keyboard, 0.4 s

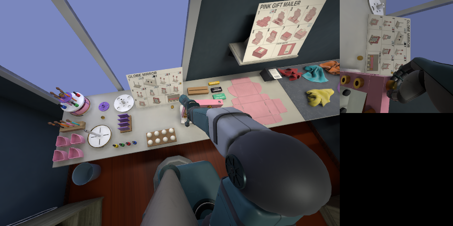R 120 638 351, 44 79 43, -69 0 72, 20, tips 15 29 124, 24 64 126, 6 64 125. Base. Head 80 67. Camera 913, 0 92 39, 100 0 0

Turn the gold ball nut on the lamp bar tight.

> w1 k8 e11 j10 x15 thumb 0 1 -1 index -1 -1 0 middle 0 -1 0
